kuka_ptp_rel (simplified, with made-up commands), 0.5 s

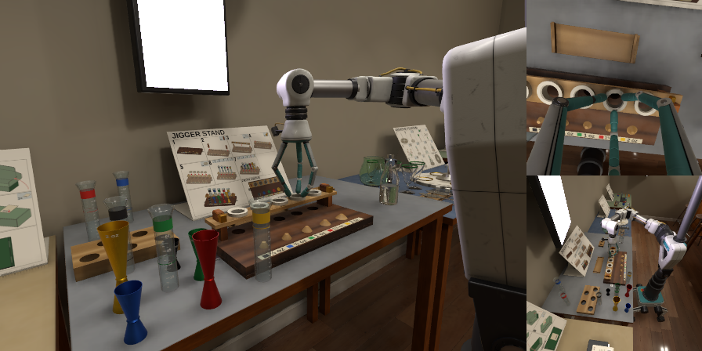R joints 108 46 -95 106 -82 91 -1, 498 -138 91, 0 0 -100, -50 -87 0, 32, tips 0 -23 199, 20 11 199, -20 11 199. Torso joints 253. Base. Camera 4 455 308, 71 -67 -21, -69 -72 -3

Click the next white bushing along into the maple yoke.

PTP_REL {A1 0.40, A2 -0.38, A3 0.44, A4 -0.50, A5 0.51, A6 0.64, A7 -0.06}
GRIP(31.0)
SET_thumb({thumb_x 0.0, thumb_y 1.9, thumb_z -0.8})
SET_index({index_x -2.0, index_y -1.2, index_z -0.8})
SET_middle({middle_x 2.5, middle_y -0.8, middle_z -1.0})
